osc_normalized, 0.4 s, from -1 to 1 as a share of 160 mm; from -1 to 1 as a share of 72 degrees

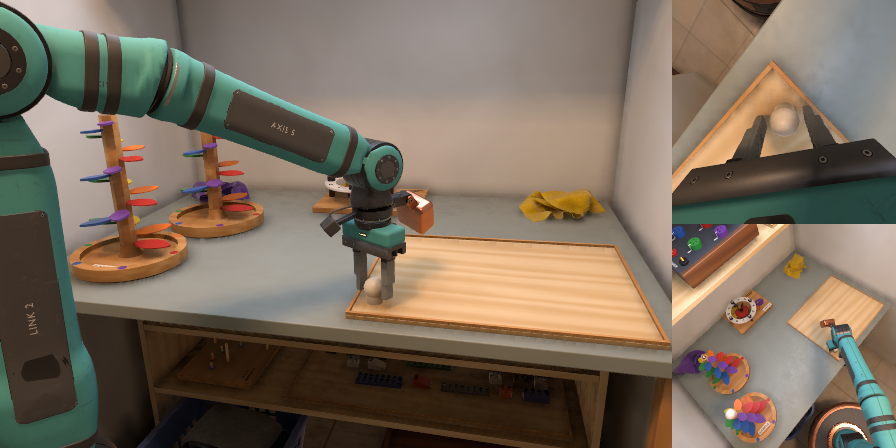R 436 -370 37, 0 0 -100, 58 82 0, 52. Base. Camera -456 -512 456, 93 22 -31, 21 -98 -4

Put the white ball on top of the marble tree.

[0.000, 0.006, -0.002, 0.001, 0.001, 0.000, 0.44, 0.000, 0.000, 0.000]
